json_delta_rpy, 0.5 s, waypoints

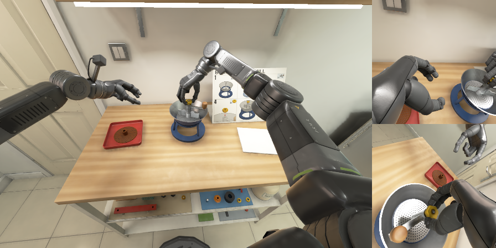R 594 -229 194, 1 2 -100, 1 100 2, 25, tips 16 26 124, 24 65 125, 6 67 125, -10 40 66, -21 39 59. L 614 -8 243, -6 -71 -71, -100 9 0, 44, tips 15 -17 124, 24 -76 125, 7 -76 125, -10 -40 66, -22 -39 60. Base. Head -20 41. Camera 86 -28 551, 69 -26 -68, -34 -94 1

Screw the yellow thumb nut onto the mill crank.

{"right": {"rotation": {"roll": -0.2, "pitch": 0.4, "yaw": -25.8}, "grip": 0.06, "thumb": {"thumb_x": 1.5, "thumb_y": 20.0, "thumb_z": -6.0}, "index": {"index_x": -1.8, "index_y": -11.2, "index_z": -2.8}, "middle": {"middle_x": 0.2, "middle_y": -10.4, "middle_z": -3.3}, "ring": {"ring_x": 0.1, "ring_y": 0.3, "ring_z": -5.2}, "little": {"little_x": 1.0, "little_y": 0.4, "little_z": -3.5}}, "left": {"position": {"x": -0.6, "y": -0.4, "z": 0.8}, "rotation": {"roll": 0.2, "pitch": 0.4, "yaw": 0.0}, "thumb": {"thumb_x": 0.1, "thumb_y": -0.5, "thumb_z": -0.1}, "index": {"index_x": 0.0, "index_y": -0.1, "index_z": 0.0}, "middle": {"middle_x": 0.0, "middle_y": -0.1, "middle_z": 0.0}, "ring": {"ring_x": -0.1, "ring_y": -0.2, "ring_z": -0.4}, "little": {"little_x": 0.3, "little_y": 0.0, "little_z": 0.0}}, "base": {"forward": -0.9, "left": -0.4, "turn_left": 0.0}}
